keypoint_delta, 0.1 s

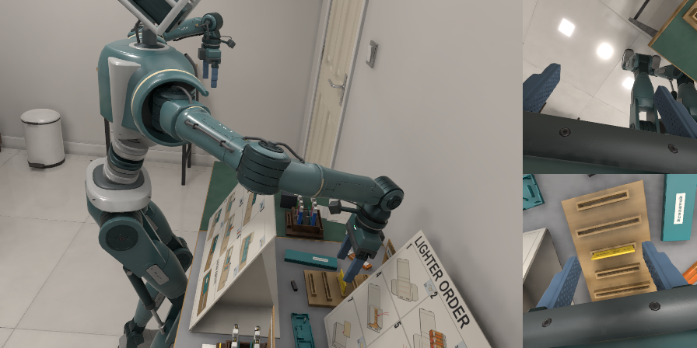R 268 625 783, -22 98 0, -1 0 100, 73. L -151 427 1565, 0 100 0, 36 0 -93, 110. Base. Camera 708, 5 46 89, 99 -11 0

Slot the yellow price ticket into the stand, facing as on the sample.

R501505500500500500500500500 L500500500 B500500500
